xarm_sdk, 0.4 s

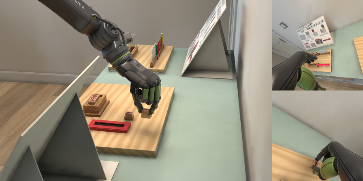R 427 -602 82, 3 -3 -100, 71 -70 4, 5, tips 15 32 124, 16 60 125, 6 44 71, -10 40 63, -21 39 57. L 426 -37 312, 0 0 -100, -100 0 0, 96, tips 15 12 123, 21 -106 124, 4 -106 125, -13 -107 122, -28 -104 102. Base. Camera 1 -1629 530, 34 88 -34, 93 -36 0
right.set_servo_cartesian([426.7, -602.2, 82.4, 177.6, 0.4, 45.6])
right.set_gripper_position(43)
right.move_thumb(15.1, 31.7, 124.1)
right.move_index(15.8, 59.6, 125.4)
right.move_middle(6.0, 43.5, 71.0)
right.move_ring(-10.0, 39.8, 62.9)
right.move_little(-20.9, 39.3, 56.6)
left.set_servo_cartesian([425.7, -37.3, 312.0, 179.8, 0.1, -89.9])
left.set_gripper_position(850)
left.move_thumb(15.0, 12.0, 123.1)
left.move_index(21.1, -105.7, 124.2)
left.move_middle(4.0, -106.2, 125.3)
left.move_ring(-12.5, -106.9, 121.6)
left.move_little(-28.1, -104.4, 102.2)
base.move(0.0, 0.0, 0.0)

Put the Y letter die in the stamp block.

right.set_servo_cartesian([399.3, -503.9, 105.6, 177.8, 0.2, 50.9])
right.set_gripper_position(0)
right.move_thumb(16.0, 43.3, 120.4)
right.move_index(17.6, 47.6, 121.7)
right.move_middle(6.1, 43.7, 66.0)
right.move_ring(-9.9, 40.7, 58.2)
right.move_little(-20.8, 39.3, 54.1)
left.set_servo_cartesian([425.0, -36.6, 312.2, 179.8, 0.1, -89.9])
